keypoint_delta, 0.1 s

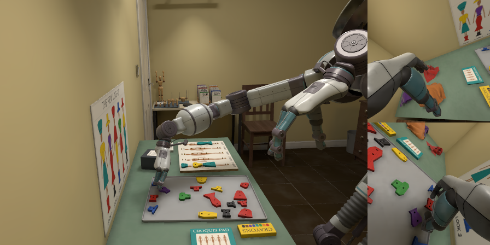R -118 595 1114, -20 98 -2, -5 -3 -100, 29, tips 24 24 133, 24 92 135, 9 54 93. L 277 243 640, -2 100 -1, 93 3 36, 119, tips 22 14 152, 30 -130 154, 6 -130 154. Base. Camera 645, -1 26 96, 100 2 0

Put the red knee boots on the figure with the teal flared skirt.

R477513469492498505490498496i500500500m500500500 L500500500500499500500499500 B500500500
